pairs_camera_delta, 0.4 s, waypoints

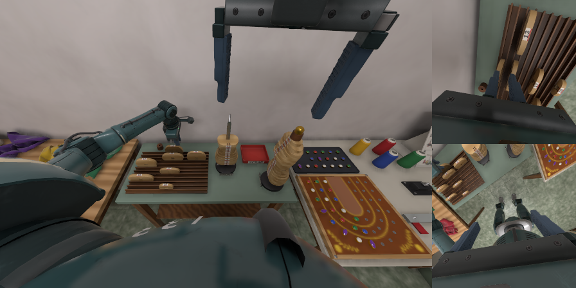R 67 -58 184, 0 69 72, 95 23 -22, 110. L -197 -15 746, -1 58 81, 0 81 -58, 21. Base. Head 18 46. Camera 1433, 0 -69 -72

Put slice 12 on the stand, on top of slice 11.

R: position x=+0 y=+0 z=+0 | L: position x=-24 y=+6 z=+35 rotation rx=-7.8 ry=-0.1 rz=+0.1 | base forward=+0 left=+0 turn_left=+0.0 | head pan=+0.6 tilt=-0.4
